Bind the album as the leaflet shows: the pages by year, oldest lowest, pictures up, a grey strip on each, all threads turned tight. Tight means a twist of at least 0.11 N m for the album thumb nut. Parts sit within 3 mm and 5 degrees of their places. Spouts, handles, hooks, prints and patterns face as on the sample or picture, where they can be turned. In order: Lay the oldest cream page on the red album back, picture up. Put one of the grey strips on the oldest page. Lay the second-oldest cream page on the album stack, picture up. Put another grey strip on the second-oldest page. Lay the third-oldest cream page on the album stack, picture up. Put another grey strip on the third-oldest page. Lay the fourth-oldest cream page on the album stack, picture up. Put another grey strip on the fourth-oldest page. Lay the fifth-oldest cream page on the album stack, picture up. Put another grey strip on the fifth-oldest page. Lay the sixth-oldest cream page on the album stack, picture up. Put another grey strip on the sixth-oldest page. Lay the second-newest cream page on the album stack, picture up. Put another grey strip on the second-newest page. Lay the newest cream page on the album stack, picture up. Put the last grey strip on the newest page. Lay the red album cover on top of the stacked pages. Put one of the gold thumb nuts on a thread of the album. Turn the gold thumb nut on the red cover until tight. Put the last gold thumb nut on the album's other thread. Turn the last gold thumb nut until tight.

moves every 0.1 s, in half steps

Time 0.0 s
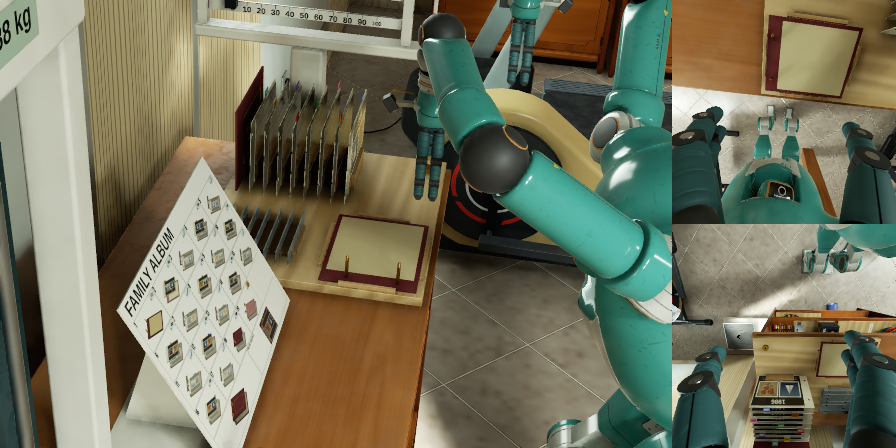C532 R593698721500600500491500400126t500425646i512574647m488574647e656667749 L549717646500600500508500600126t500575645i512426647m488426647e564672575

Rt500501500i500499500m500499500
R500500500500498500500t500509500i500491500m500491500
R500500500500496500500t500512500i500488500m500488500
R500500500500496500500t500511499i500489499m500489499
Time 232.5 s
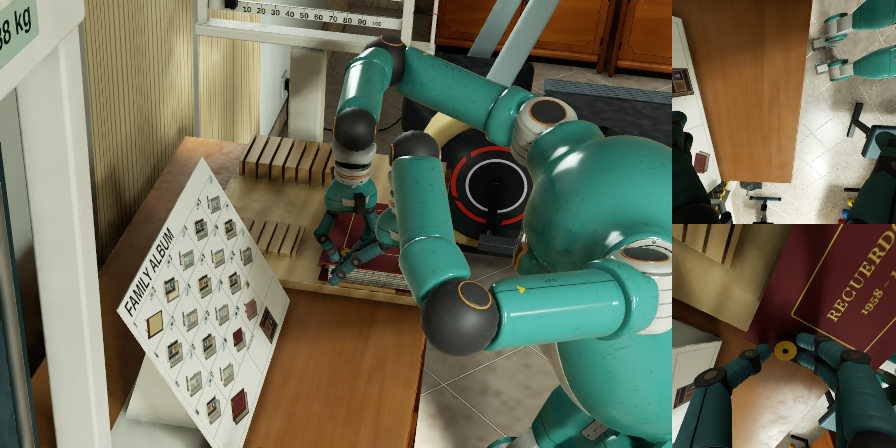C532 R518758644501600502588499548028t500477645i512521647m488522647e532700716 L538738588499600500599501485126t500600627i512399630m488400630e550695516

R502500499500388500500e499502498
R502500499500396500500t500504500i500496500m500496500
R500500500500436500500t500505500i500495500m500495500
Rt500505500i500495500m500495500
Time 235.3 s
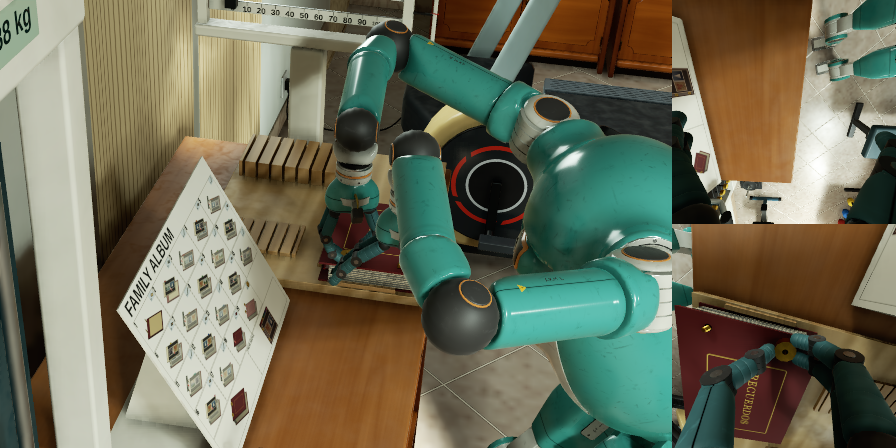C532 R519758644501600502400501494016t500483645i512515646m488516646e534692715 L538738588499600500599501485126t500600627i512399630m488400630e551695516

R500500500500612500500t500509497i500494498m500494498e504486498
R500500500500610500500t500508497i500495498m500495498
R500500500500610500500
R500500500500610500500
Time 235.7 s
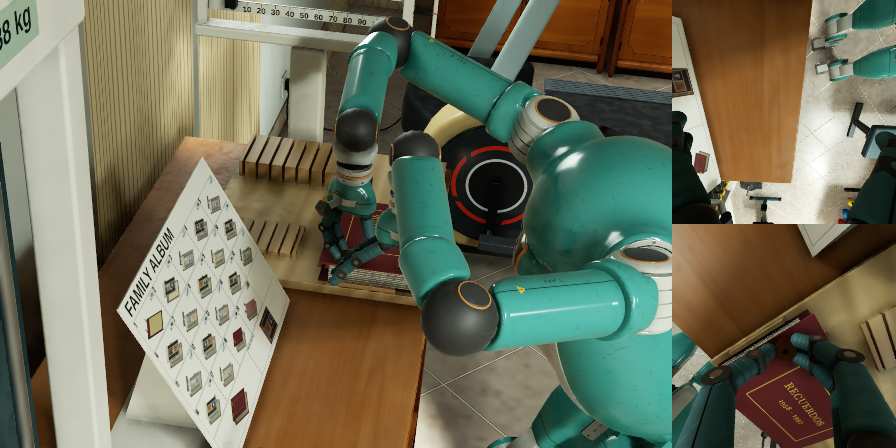C532 R519758644501600502421499562016t500483645i512516646m488516646e534690715 L538738588500600500599501485126t500600627i512399630m488400630e550695516

R500500500500612500500
R500500500500604500500e503486497
R500500500500566500500
Ri500494498
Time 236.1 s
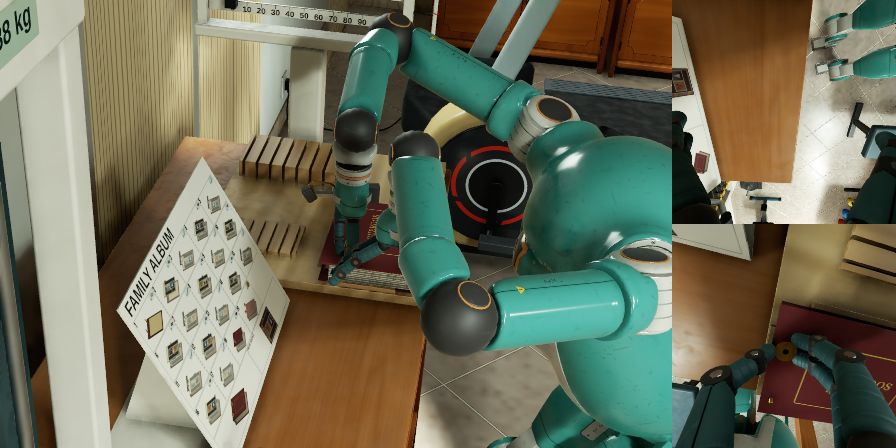C532 R519758644500600502486498599016t500483645i512516646m488516646e535688714 L538738588500600500599501485126t500600627i512399630m488400630e550696516

hold
hold
R500500500500502500500t500504499i500497499m500497499
R500500500500494500500t500499500i500499500m500499500
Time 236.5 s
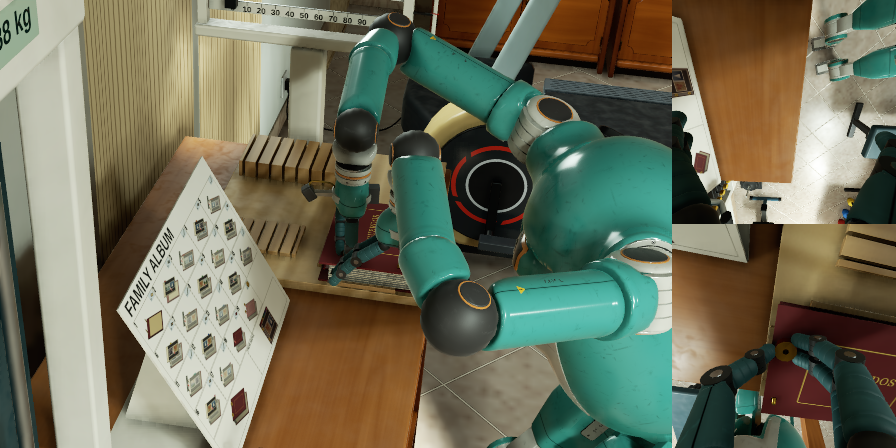C532 R519758644500600502491498600017t500483645i512516646m488517646e535688714 L538738588499600500599501485126t500600627i512399630m488400630e550695516

R500500500500456500500t500498500i500502500m500501500
R500500500500412500500t500497500i500503500m500503500
R500500500500392500500t500497500i500504500m500504500
R501500502500390500500e500508504
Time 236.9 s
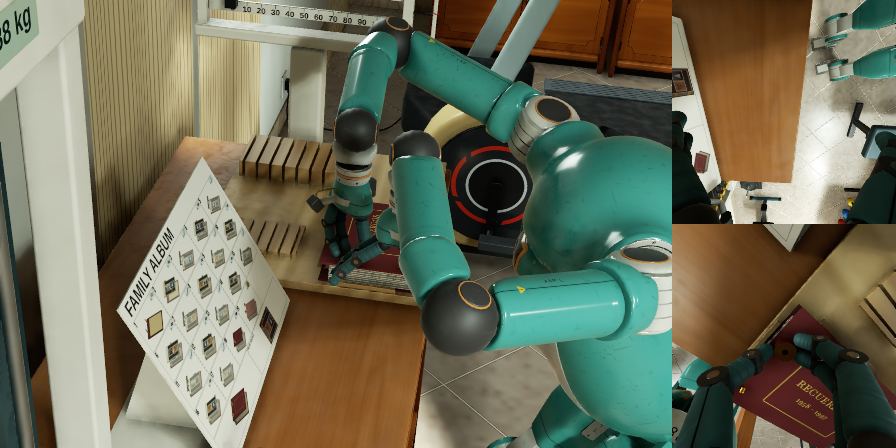C532 R519758644501600502433499575024t500479646i512519647m488520646e534690715 L538738588499600500599501485126t500600627i512399630m488400630e550695516

R503500501500388500500t500498500i500503500m500502500
R501500502500388500500m500502500
R500500500500388500500t500499500e498508501
R500500500500390500500
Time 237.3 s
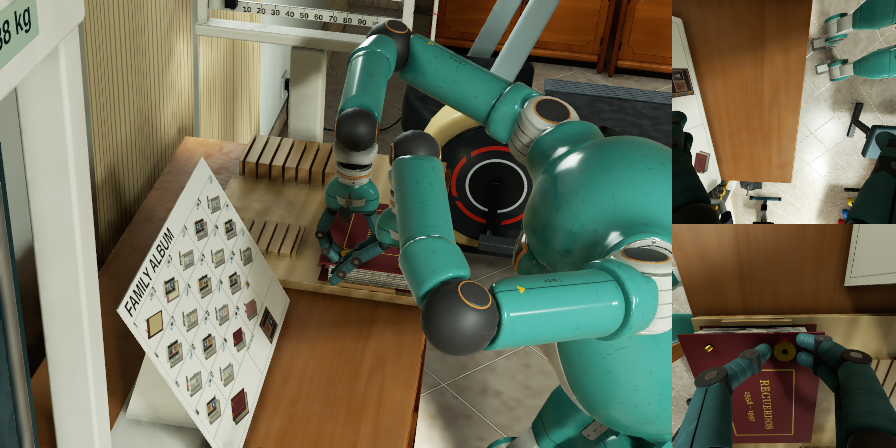C532 R519758644501600502400501501027t500477646i512522647m488522646e534692715 L538738588499600500599501486126t500600627i512399630m488400630e550695516

R500500500500388500500e499506503
R499500503500388500500
R498500501500388500500
R500502500500390500500e496508502
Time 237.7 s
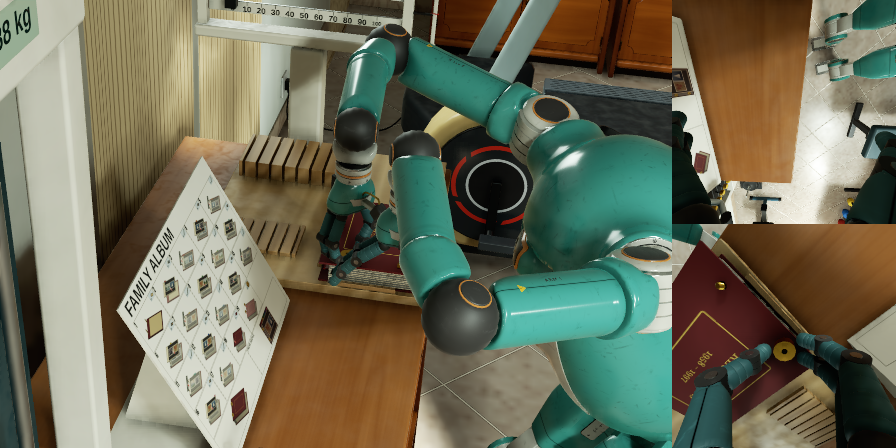C532 R519758644501600502432502426028t500477646i512522647m488522646e534694716 L538738588499600500599501485126t500600627i512399630m488400630e551695516

R498500501500388500500
R498500501500388500500
R500500500500388500500e499504503
R500500500500388500500
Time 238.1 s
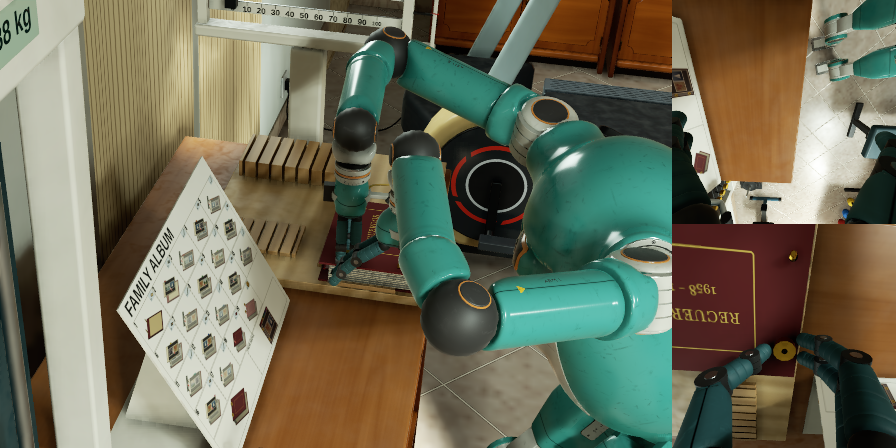C532 R519758644501600502509502400028t500477646i512522647m488522646e533695716 L538738588500600500599501485126t500600627i512399630m488400630e550695516

R500500500500388500500
R497500499500388500500e498506501
R498500501500388500500
R500500500500388500500
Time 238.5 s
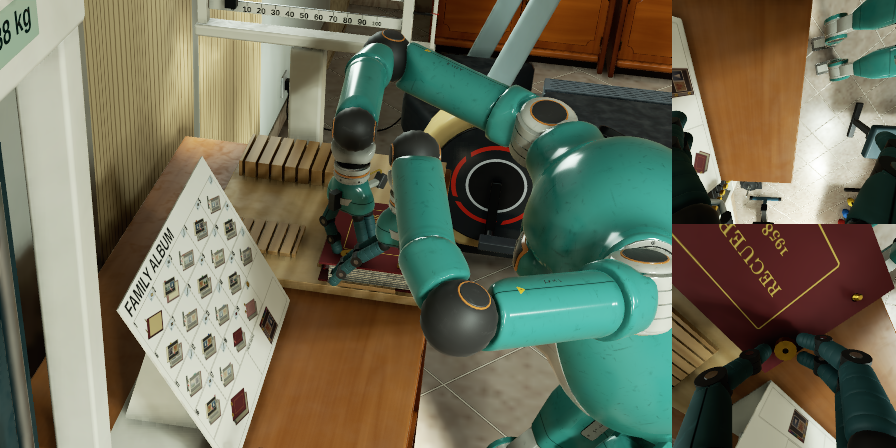C532 R518758644501600502580500440028t500477646i512522647m488522646e533697716 L538738588499600500599501485126t500600627i512399630m488400630e550696516

R499500498498388501500e500504500
R499500498498388501500
R500500500501390502500
R502502499501388502500
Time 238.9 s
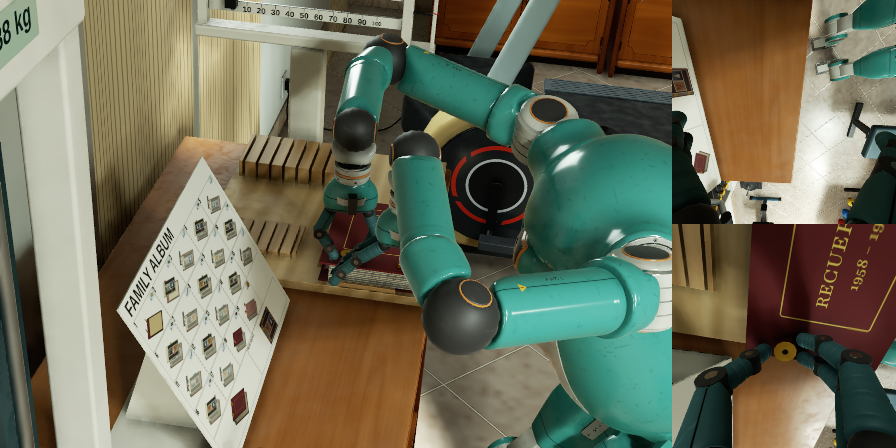C532 R518758644501600502598499518028t500477646i512522647m488522646e533699716 L538738588500600500599501485126t500600627i512399630m488400630e551695516

R499498498500388500500
R500500500500388500500e498506501
R502500499500390500500
R502500499500396500500t500504500i500496500m500496500
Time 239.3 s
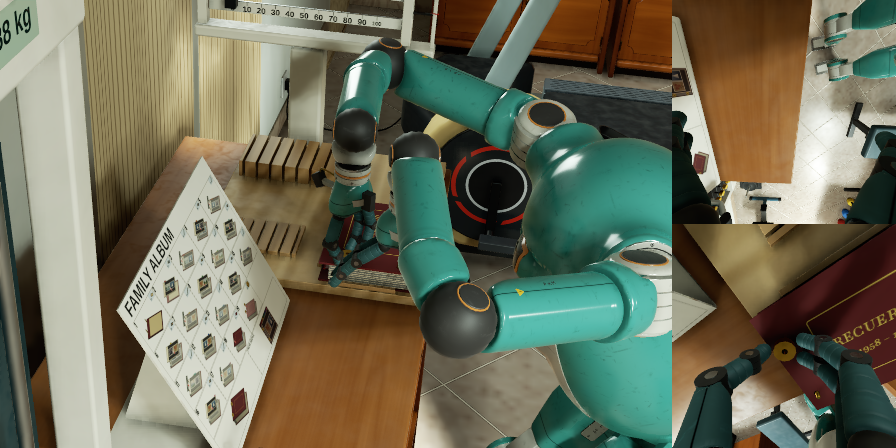C532 R519758644501600502553498585027t500477646i512521646m488522646e532701716 L538738588499600500599501485126t500600627i512399630m488400630e550696516

R500498500498436501500t500505500i500496500m500496500e503496501
R500502500500478500500t500505500i500495500m500496500
Rt500505500i500495500m500495500
R500502500500510500500t500501500i500499500m500501500
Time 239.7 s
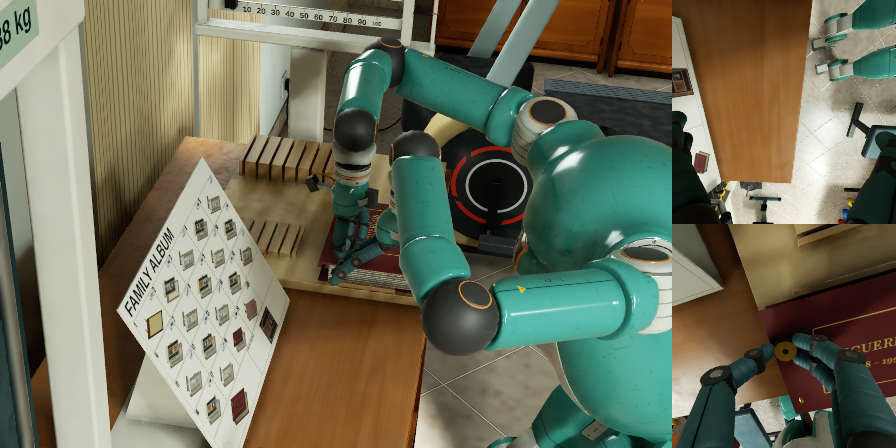C532 R519758644501600502537498593018t500482646i512517647m488517647e532700715 L538738588500600500599500485126t500600627i512399630m488400630e550695516

R500500500500550500500t500504498i500498499m500498499
R501500502500590500500t500508497i500495498m500495498
R498500501500606500500t500511495i500493497m500493497
R498500501500610500500t500508497i500495498m500495499e502488499
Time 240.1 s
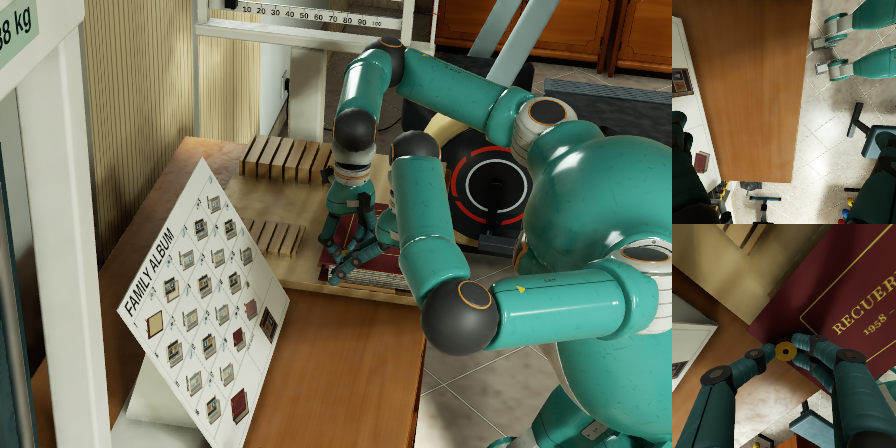C532 R518758644501600502585499552016t500483645i512516646m488517646e532700716 L538738588499600500599501485126t500600627i512399630m488400630e550695516

R501500502500610500500t500508497i500494498
R501498502500610500500m500495499
R501498502499612498500
R501500502499612498500e503490503
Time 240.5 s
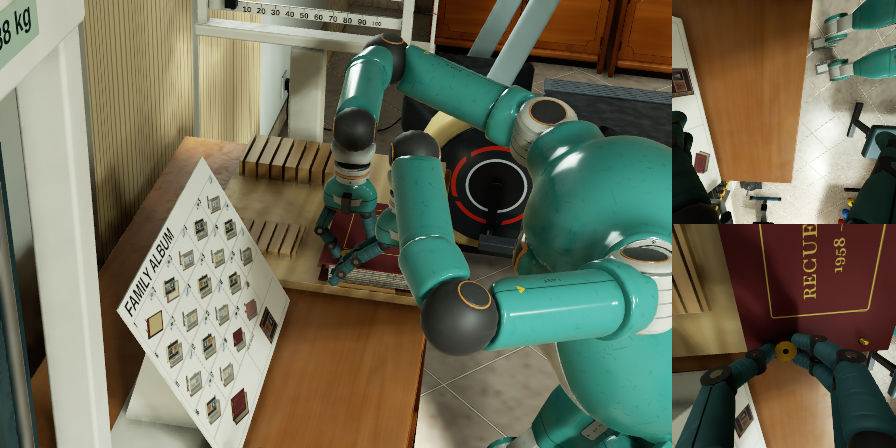C532 R518758644501600501598499482016t500483645i512516646m488517646e533698716 L538738588499600500599501485126t500600627i512399630m488400630e550695516

R502500499500612500500
R502500499502612499500
R502500499500610500500
R502500499500610500500t500509497m500494498e502488499
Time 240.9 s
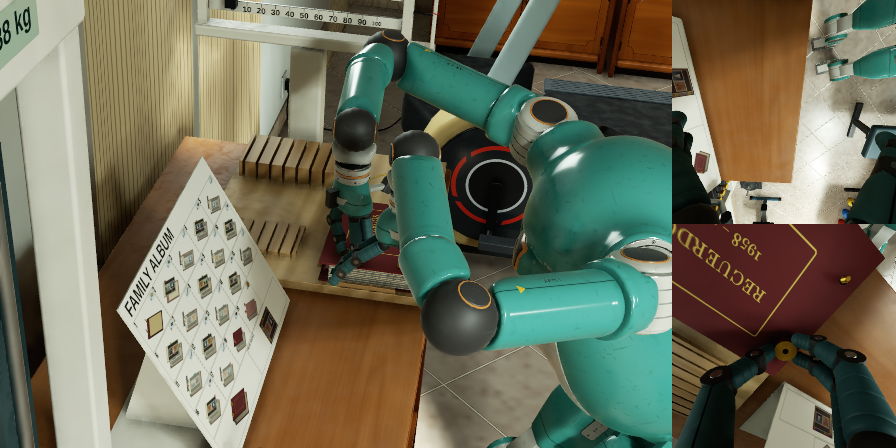C532 R518758644501600502554501416016t500483645i512516646m488516646e533697716 L538738588499600500599501485126t500600627i512399630m488400630e550695516

R502500499500612500500m500495498
R502500499499612498500t500510497i500493498m500494498
R501500497499612498500t500508497i500495498m500496498
R501500497500610500500t500510496i500494498m500495498e499490498
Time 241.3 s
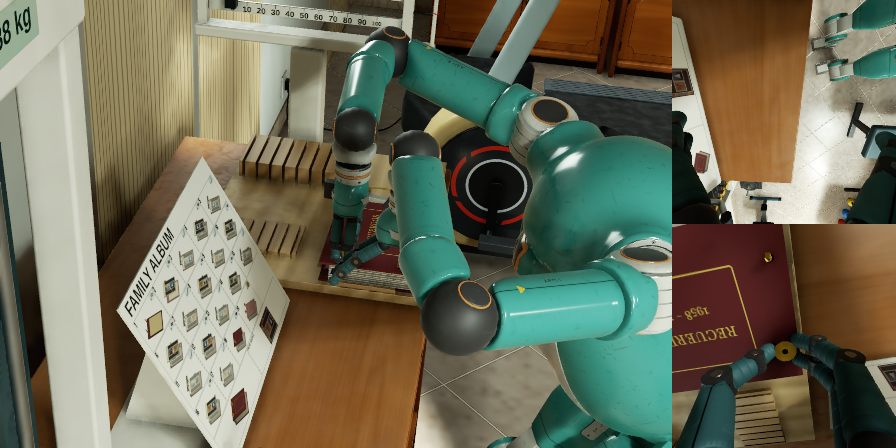C532 R519758644501600502464502407016t500483645i512516646m488516646e534695716 L538738588499600500599501485126t500600627i512399630m488400630e550695516

R501500497500612500500t500511496i500493498m500494498
R499500498500612500500t500512495m500493498
R499500498500612500500e503488497
R499500498500612500500
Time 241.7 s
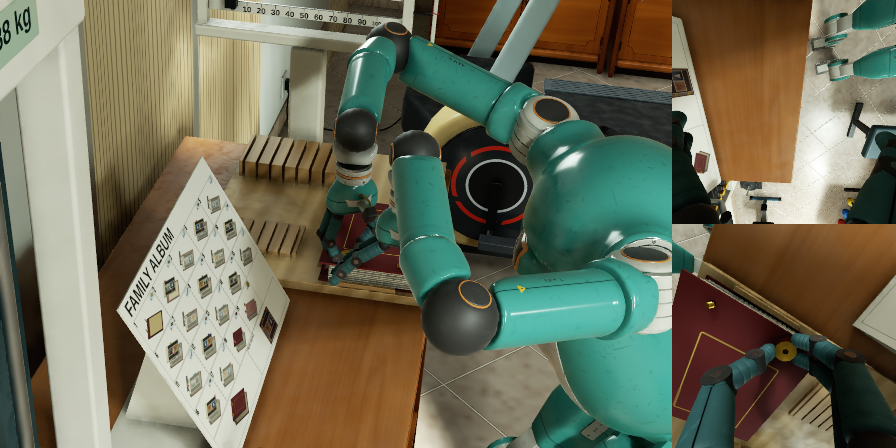C532 R519758644501600502407501464016t500483645i512516646m488516646e534693715 L538738588499600500599501485126t500600627i512399630m488400630e550695516

R499500498500610500500i500492497
R499500498500612500500
R499500498500610500500t500510497i500494498m500494499e502490499
R497500499500610500500t500508498i500495499m500496499
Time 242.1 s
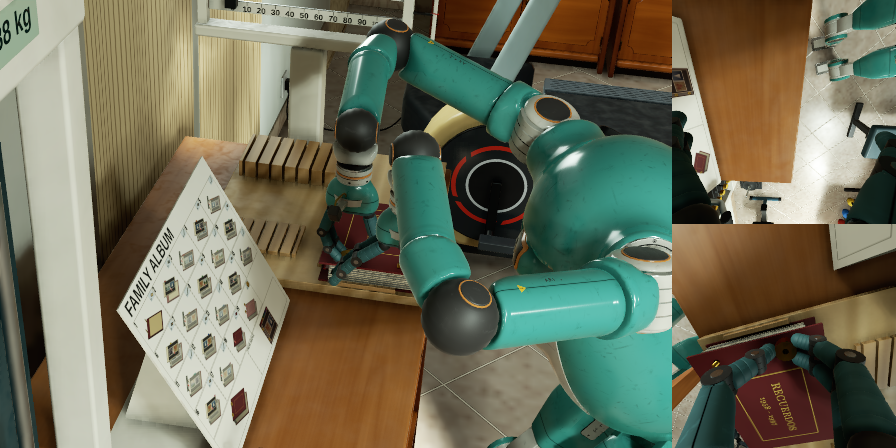C532 R519758644501600501406500535016t500483645i512516646m488516646e534691715 L538738588499600500599501486126t500600627i512399630m488400630e551695516

R497500499500610500500t500508497i500495498
R497500499500612500500e503486497
R497500499500612500500t500509496i500494498m500494498
R498500501500604500500
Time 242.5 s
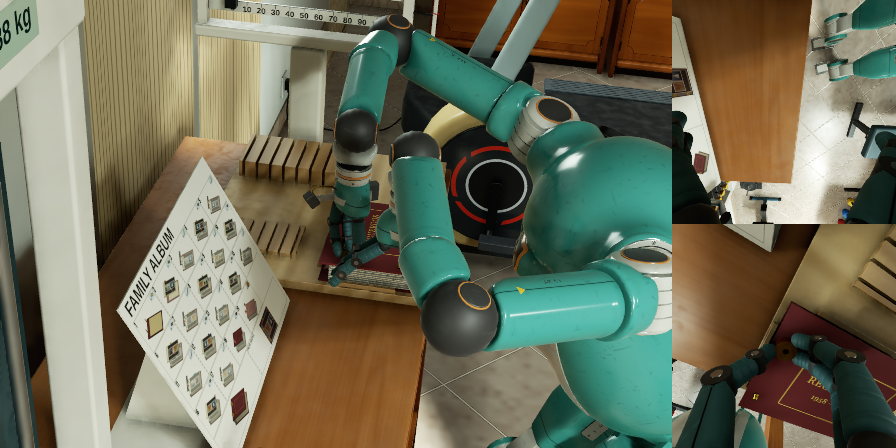C532 R519758644501600501471499596016t500483645i512516646m488516646e535689714 L538738588499600500599501485126t500600627i512399630m488400630e550696516

R498500501500566500500t500510497i500493498
R500500500500524500500t500508497i500494498m500495498
hold
hold
R500500500500502500500t500506498i500496499m500496499
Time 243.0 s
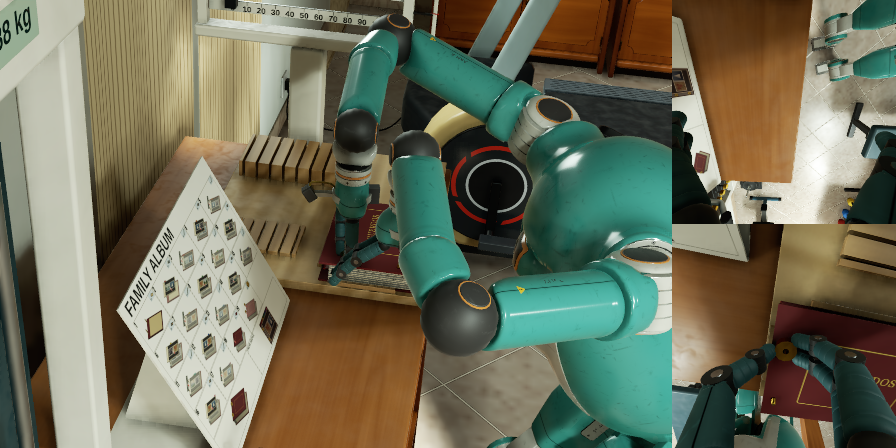C532 R519758644501600501491499600016t500483645i512516646m488516646e535689714 L538738588499600500599501485126t500600627i512399630m488400630e550696516

R500500500500496500500t500502500i500499500m500499500
R500500500500456500500t500499500i500501500m500501500
R500500500500412500500t500498500i500502500m500502500e499506503
R500500500500390500500t500497500i500503500m500504500
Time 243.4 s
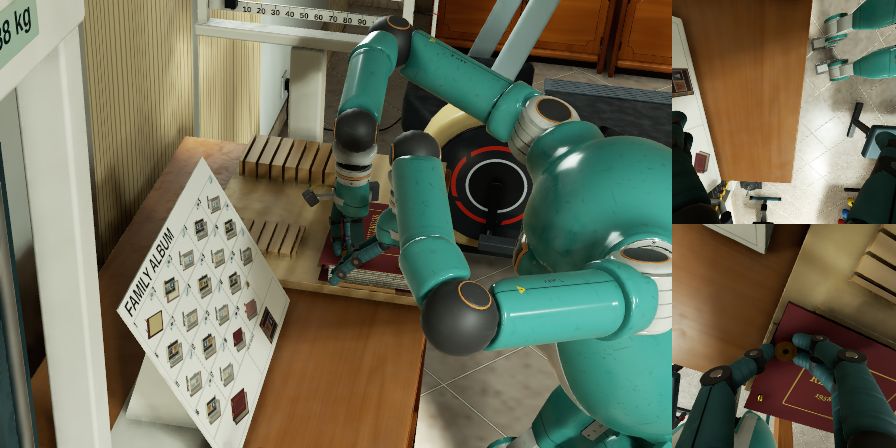C532 R519758644501600501459499591020t500481646i512518647m488518646e534689715 L538738588499600500599501486126t500600627i512399630m488400630e550695516

R503500501500390500500t500497500i500503500m500504500
R503500501500390500500t500497500e499508503
R501500502500388500500m500501500
R500500500500388500500i500501500
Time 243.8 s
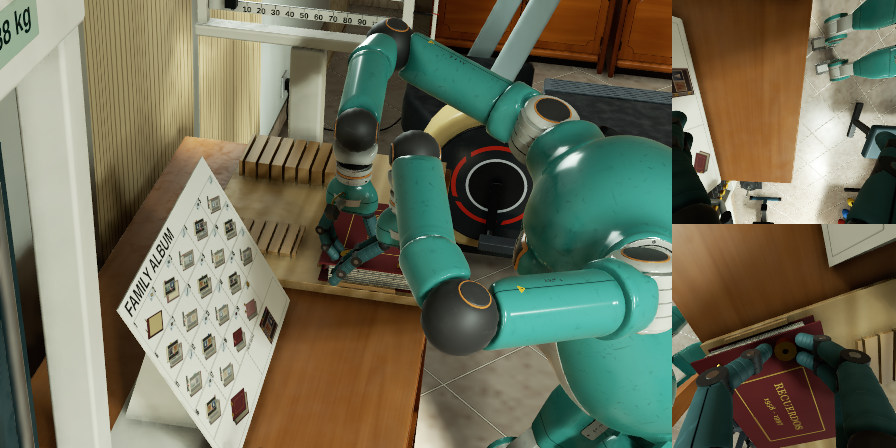C532 R519758644501600502405500532026t500478646i512521647m488521646e534691715 L538738588499600500599501485126t500600627i512399630m488400630e550695516

R500502500500388500500i500501500e498508501
R498500501500390500500
R499500503500388500500t500499500
R499500503500386500500e499508503
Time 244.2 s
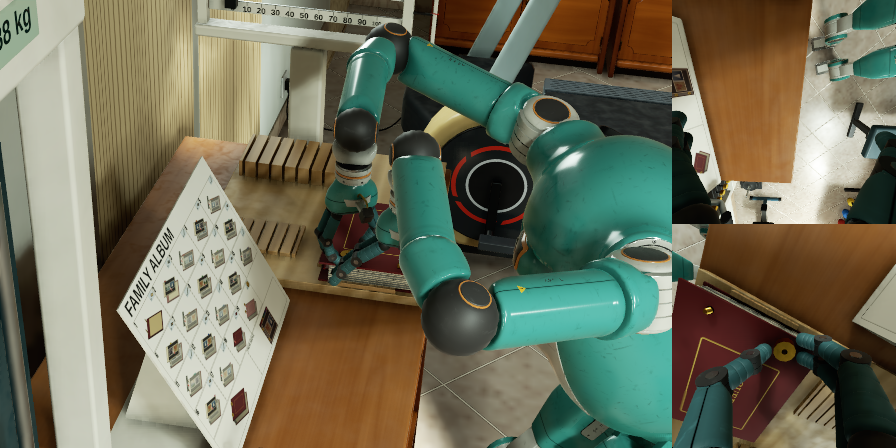C532 R519758644501600502413502451027t500477646i512521647m488521646e534694715 L538738588499600500599501485126t500600627i512399630m488400630e550695516

R500500500498388501500
R500500500500388500500m500501500e498504501
R498502501500388500500
R498500501500388500500
